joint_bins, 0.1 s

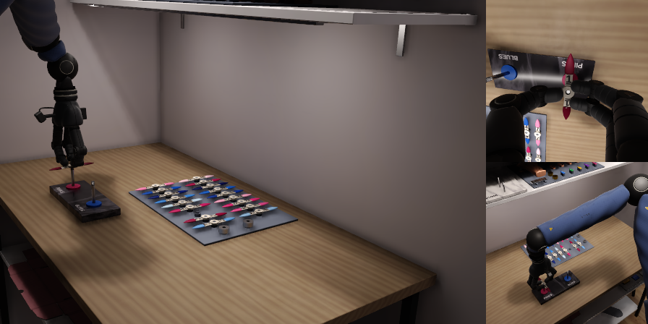R joints -25 135 21 116 -67 30 85, 629 -477 86, -5 -7 -100, 58 81 -9, 10, tips 0 -17 159, 15 15 160, -15 15 160. Torso joints 415. Base. Camera -592 -1293 534, 92 26 -29, 28 -96 3

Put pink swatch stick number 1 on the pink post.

126 127 128 129 129 126 129 0 128 128 128 128 128 128 128 128 128 128 128 128 128
